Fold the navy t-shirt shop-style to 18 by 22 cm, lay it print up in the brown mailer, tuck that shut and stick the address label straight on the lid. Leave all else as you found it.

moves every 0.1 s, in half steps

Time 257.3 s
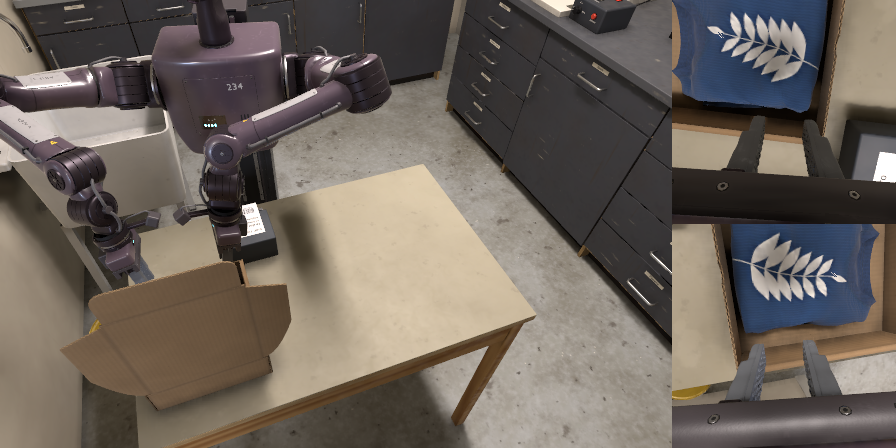C548 R396701391525596487532479407038e323619445 L436701407483597484465510593038e511610444

R476468470501498479500 L532460498491500527500
R471468464501498479500 L539460497491500527500
R472470461501500479500 L542460498491502525500
R470474462501500482500 L543462499492502522500e576516557
R475480471499500486500 L533470499494500518500e555512546
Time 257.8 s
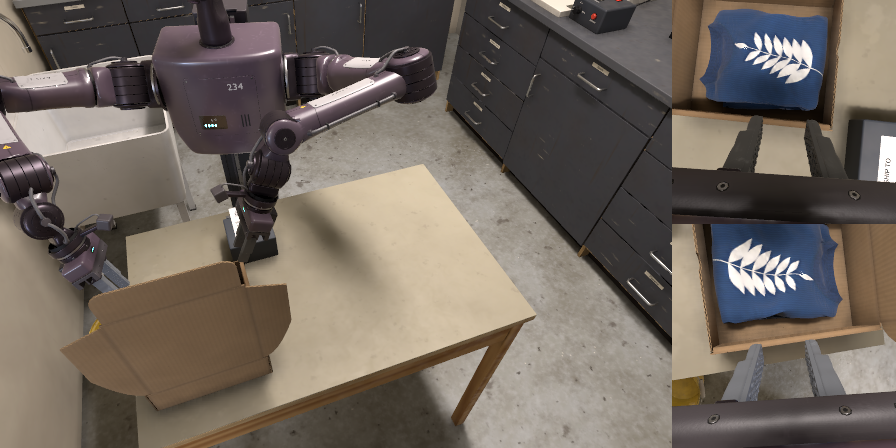C548 R388694381543589488528474407038e316623451 L447691406461589476464509593038e535614459

R484488482500500490503 L523480500496500511500
R493494491 L511492501
L504498502500500503500
hold
R501498504 L502500503500500500500
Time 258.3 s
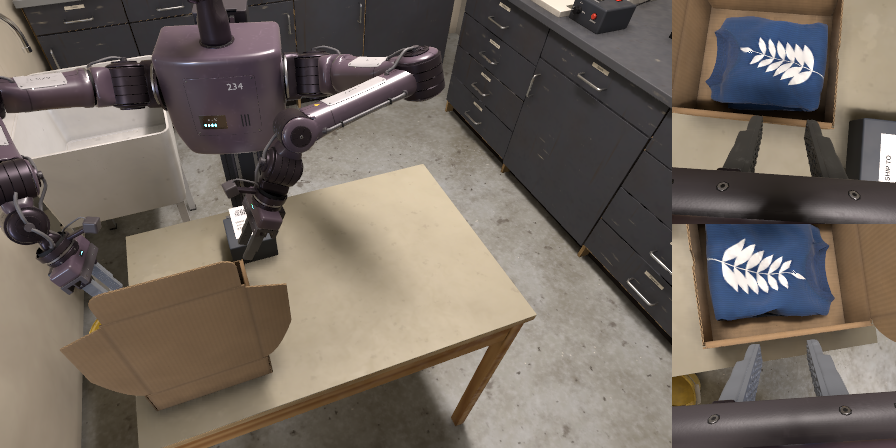C548 R387693379546588489527474408041e316624452 L449689405458587475463509593038e541616463

hold
hold
hold
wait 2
R505502516501500504500 L491504507503500495500
R509508534503500510500 L480510516507500489500
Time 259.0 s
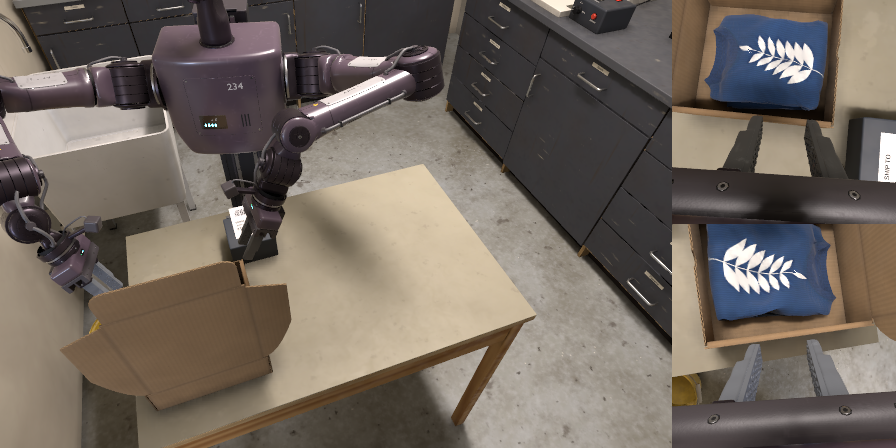C548 R387693380545589489528474407041e316623452 L448690406459588476464508593038e539615462

R510514548505500519500e511482494 L467518526508500484500
R513518561504500525500e517478489 L456524532511500478500
R515522564507500528500e523478481 L455528533514500476500
R514524563508500529500 L458532534516500475500
R515526557508498529500 L462532530516500472500
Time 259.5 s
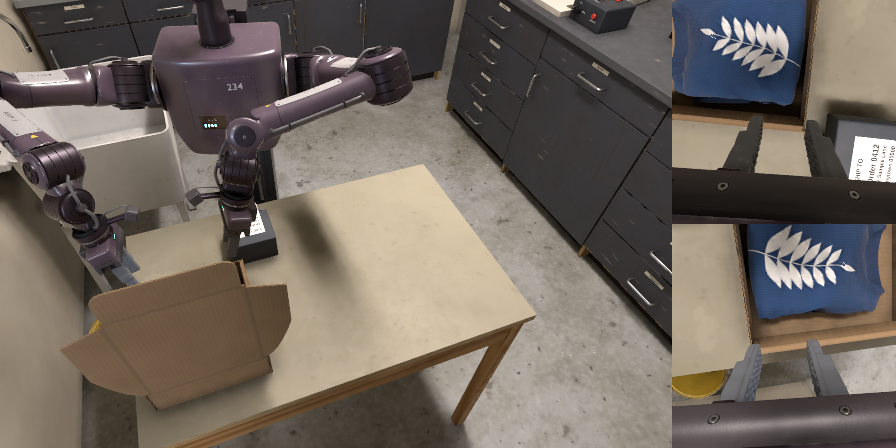C548 R390699395523597494532486406041e320619449 L437697414478597487465505594038e519610449

R517526550508498529500 L467532526516500472500
R519532546506500523500 L467540523512500480500
R520540545504500515500 L466548522507500487500e426512474
R520546541503500513500 L469552519506500488500
R516552533503500513500 L474556516507500489500
